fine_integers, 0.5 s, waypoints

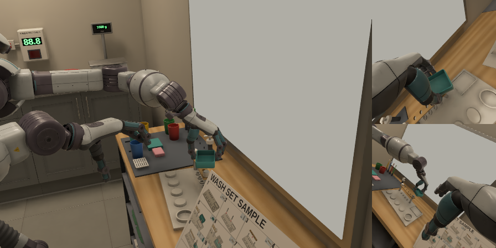R 568 -373 348, 39 25 -89, 76 46 46, 119, tips 21 -14 152, 30 130 154, 6 130 155. L 847 -112 192, -1 0 -100, -97 24 1, 65, tips 22 -16 153, 34 -100 155, 9 -101 154. Base. Camera 613 -1239 762, 14 92 -36, 98 -17 -5
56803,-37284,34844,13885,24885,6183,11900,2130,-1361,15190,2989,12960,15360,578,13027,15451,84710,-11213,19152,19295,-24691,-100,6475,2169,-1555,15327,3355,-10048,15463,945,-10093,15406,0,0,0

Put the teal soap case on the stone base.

56802,-37300,34871,13876,24875,6215,11900,2125,-1353,15192,2996,12954,15362,572,13023,15453,84934,-19732,11501,22254,-22220,-141,5016,2266,-3255,15136,3247,-9126,15368,922,-9283,15248,3,-1,-2
